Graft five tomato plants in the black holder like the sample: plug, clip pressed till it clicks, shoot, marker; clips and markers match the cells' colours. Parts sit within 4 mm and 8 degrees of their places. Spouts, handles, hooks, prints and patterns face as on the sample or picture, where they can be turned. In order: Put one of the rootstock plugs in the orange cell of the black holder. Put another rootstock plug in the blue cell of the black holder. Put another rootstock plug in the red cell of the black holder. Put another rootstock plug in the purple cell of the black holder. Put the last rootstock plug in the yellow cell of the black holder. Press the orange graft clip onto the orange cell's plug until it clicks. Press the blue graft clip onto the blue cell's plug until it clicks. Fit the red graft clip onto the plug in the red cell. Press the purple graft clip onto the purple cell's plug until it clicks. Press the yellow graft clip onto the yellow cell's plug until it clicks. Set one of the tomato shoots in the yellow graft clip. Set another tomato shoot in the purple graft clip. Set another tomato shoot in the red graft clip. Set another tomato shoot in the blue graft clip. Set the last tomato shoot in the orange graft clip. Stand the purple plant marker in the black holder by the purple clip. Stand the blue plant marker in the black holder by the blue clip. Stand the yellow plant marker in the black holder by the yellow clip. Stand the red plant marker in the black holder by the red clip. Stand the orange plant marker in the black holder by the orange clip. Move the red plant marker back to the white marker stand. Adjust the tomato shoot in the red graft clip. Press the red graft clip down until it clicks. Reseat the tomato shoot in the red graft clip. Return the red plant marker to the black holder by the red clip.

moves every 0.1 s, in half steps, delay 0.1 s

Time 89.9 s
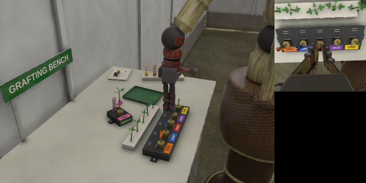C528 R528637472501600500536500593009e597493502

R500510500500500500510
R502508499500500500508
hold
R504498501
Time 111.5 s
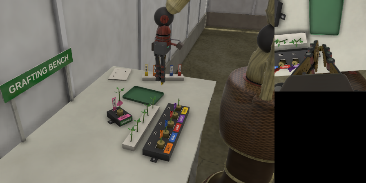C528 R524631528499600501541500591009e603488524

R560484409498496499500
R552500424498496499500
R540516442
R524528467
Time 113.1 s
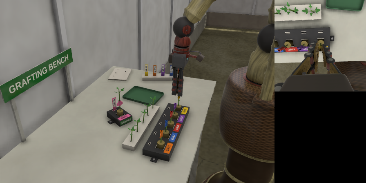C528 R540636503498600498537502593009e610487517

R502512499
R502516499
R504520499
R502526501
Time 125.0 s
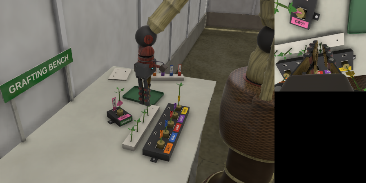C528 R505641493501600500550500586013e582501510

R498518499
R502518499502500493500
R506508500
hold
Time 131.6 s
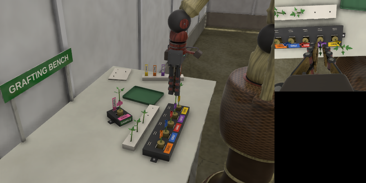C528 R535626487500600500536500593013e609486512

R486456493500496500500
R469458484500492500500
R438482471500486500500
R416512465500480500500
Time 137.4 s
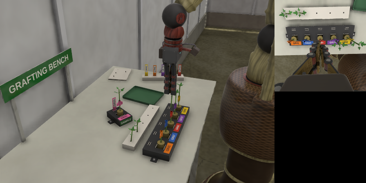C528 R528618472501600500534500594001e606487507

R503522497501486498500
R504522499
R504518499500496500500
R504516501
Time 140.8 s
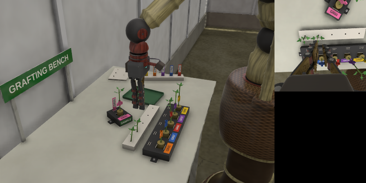C528 R497629464502600500537499593013e580503497

R495554497
R499538498
R502518499
hold
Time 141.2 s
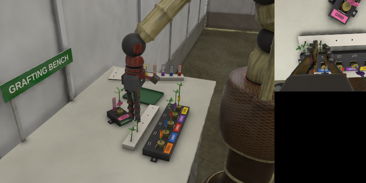C528 R494641463501600500537500593013e574509495

R504496501501500502500
hold
hold
R502504499504500501500
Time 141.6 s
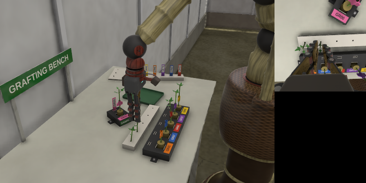C528 R495641464500600500537500593013e574509495

R502512499511500503500
R502518499
R502516499
hold
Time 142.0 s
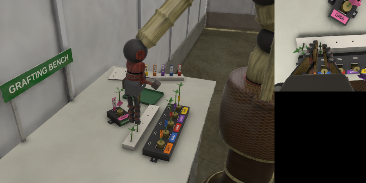C528 R494644463499600505537496593013e573511493

R503500503
hold
R504496501500500500487
R504496499
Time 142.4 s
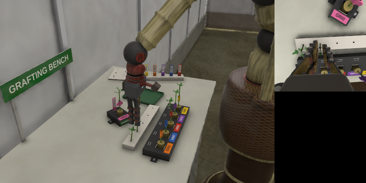C528 R494646464499600505537496593013e573511493

hold
hold
hold
hold
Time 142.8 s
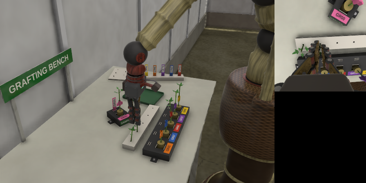C528 R494646463499600505537496593003e573511493

hold
hold
hold
hold
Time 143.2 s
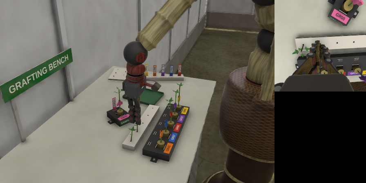C528 R494646463499600505537496593001e573511493

R502484499
R504468499
R506450498
R514438496
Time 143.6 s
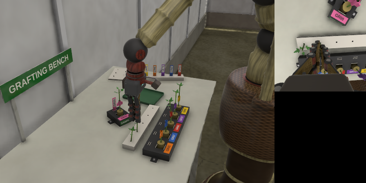C528 R494643463499600505537496593001e574510493

R531428492
R550424486498500499500
R570422481
R580422481495500497500
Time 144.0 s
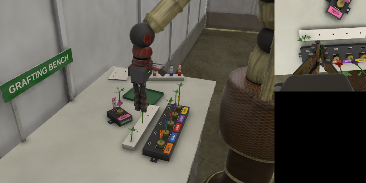C528 R501628461499600504537497593001e582502495

R582426480495498497500
R578434481495498497500
R566460484
R550486486498500499500
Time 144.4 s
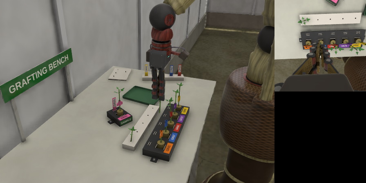C528 R516615458499600501536499593001e597491499

R527512493
R512522497
R504516499
hold
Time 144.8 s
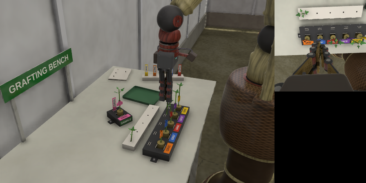C528 R522617456500600500536500593001e600490499

R504496501
hold
hold
hold
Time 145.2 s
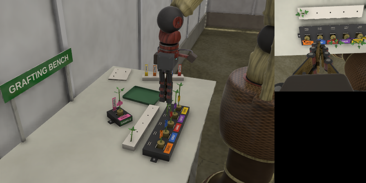C528 R522617456500600500536500593001e600490499

R502506499
R502514499
R504522501
R504522501
R504522501
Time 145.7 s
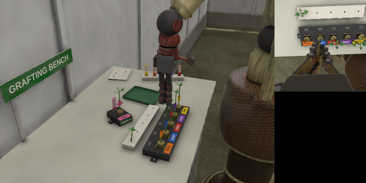C528 R522619456500600500536500593001e599491498

R502518501
R504516501
R504514501500500500510
R504508501500500500507
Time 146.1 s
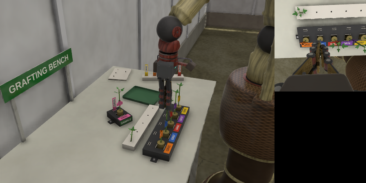C528 R522624456500600500536500593001e597493497

hold
hold
R502500499
hold
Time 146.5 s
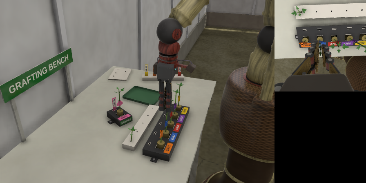C528 R522626456500600500536500593010e597493497

hold
hold
hold
hold
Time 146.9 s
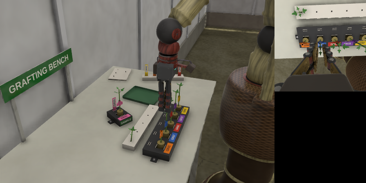C528 R522626456500600500536500593013e596493497

hold
R504484501
R502472501
R488458501500498500500
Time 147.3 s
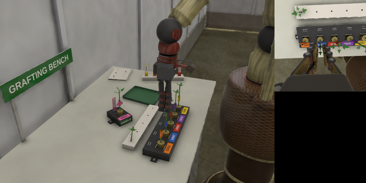C528 R522626456500600500536500593013e597493497

R471460502500494500500
R440482502500490500500
R417514500500486500500
R404534491500484500500
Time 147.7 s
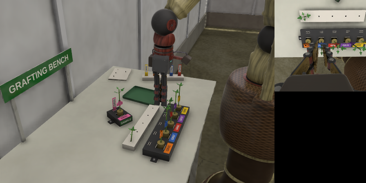C528 R516619456500600500533500594013e595493498

R404538480501482502500
R419540476501484502500
R438544477499488502500
R458550482499492502500
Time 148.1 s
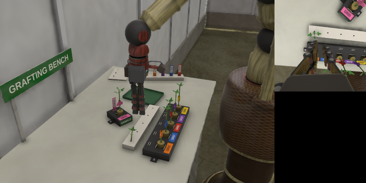C528 R498627453501600501523499597013e579505492

R474556488499494502500
R490550494
R499534498
R504514499
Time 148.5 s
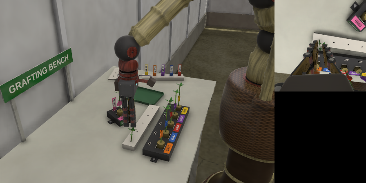C528 R489639450501600500517500599013e571514489

hold
hold
hold
R502504501497500511500
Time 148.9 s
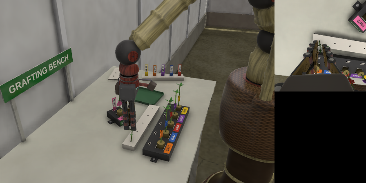C528 R490641450500600500517500599013e570514488

R504512501493500521500
R507516502494500516500
R504514501496500507500
R500510500
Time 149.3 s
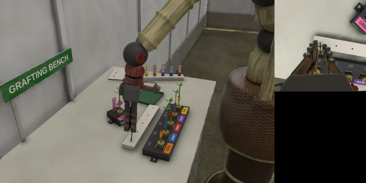C528 R490644450491600497517505598013e573512489

hold
hold
R504494501500500500494
R504494501500500500494
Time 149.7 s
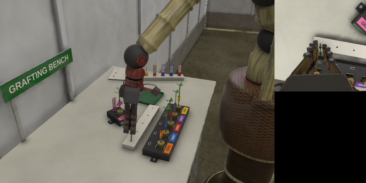C528 R489646450491599496517506598013e573513489

R504496499501500502487
hold
hold
R502496501
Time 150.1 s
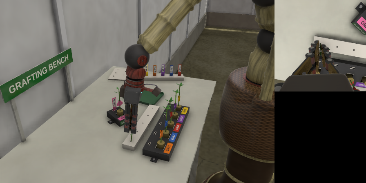C528 R490646450490599496517506598005e573513489

hold
hold
hold
hold
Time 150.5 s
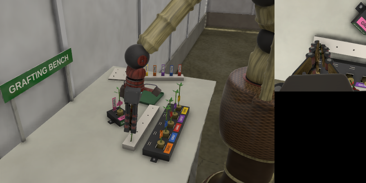C528 R490646450490599496517506598004e573513489

hold
hold
R504484501
R506468500
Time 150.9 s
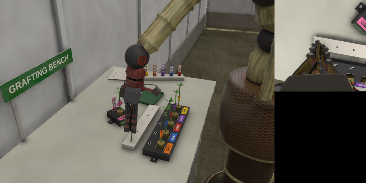C528 R490646450490599496517506598002e573513489

R509450502
R516440500501502498500
R529430492501506496500
R545424484502510493500
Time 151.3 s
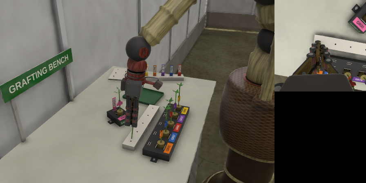C528 R491637450490599496517506598001e577508491

R562422475502514493500
R575422469504516491500
R578426468504516491500
R575434471502516491500
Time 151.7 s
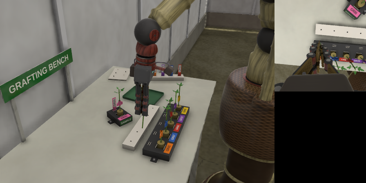C528 R502622445494600498526503596001e587499491

R560460478502514491500
R545486484500510492500
R527512491500506494500
R512522497
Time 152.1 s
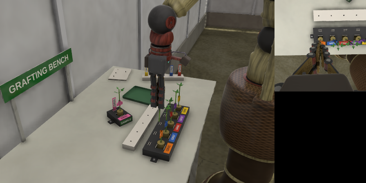C528 R515614441499600500535500594001e594495491

R506516500
R504504501
hold
hold
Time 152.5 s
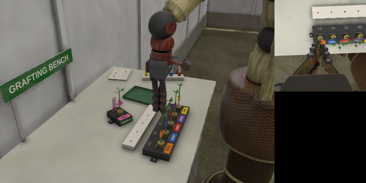C528 R516617440501600500536500593001e593496491

R502506499
R502516499
R502522499
R504522499
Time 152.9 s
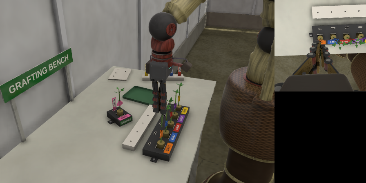C528 R516619440501600500536500593001e592496490

R504520501
R504518501
R502516501
R502514501501500502510
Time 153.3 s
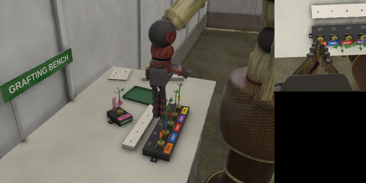C528 R516624440501600500536500593001e591498489

R502508501501500502507
hold
hold
hold
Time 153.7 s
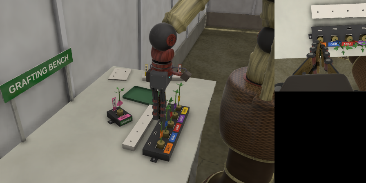C528 R516626440500600500536500593001e590499488

hold
hold
hold
hold
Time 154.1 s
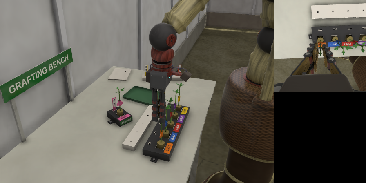C528 R516626440500600500536500593013e590499488

hold
R504484499
R505468503
R506446521
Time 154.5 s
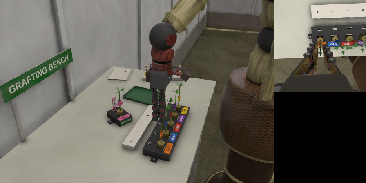C528 R516626440500600500536500593013e590499489

R509436549500498500500
R513450579498496501500
R516476604500494500500
R517500616502494499500
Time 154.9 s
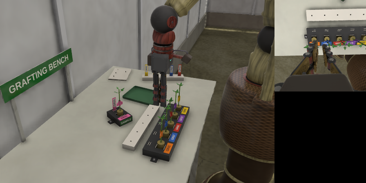C528 R517615452500600499535501594013e596492496

R514506614502494499500
R516510614502494499500
R517508616502494499500
R517508618502494499500
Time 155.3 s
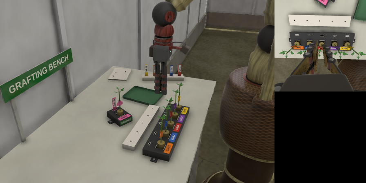C528 R520617476500600499530501595013e601489506

R517508616502494499500
R517510616502494501500
R517508616502494501500
R517508616502494499500
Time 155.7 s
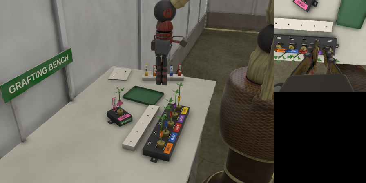C528 R523619500500600499526501596013e605487515

R517508616502494499500
R515510616502494501500
R515510616502494501500
R517508616504494499500
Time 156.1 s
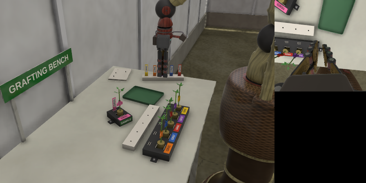C528 R525621521500600499523501597013e608486523

R515508616504494499500
R515508616502494501500
R515508618502494501500
R515508618504494499500
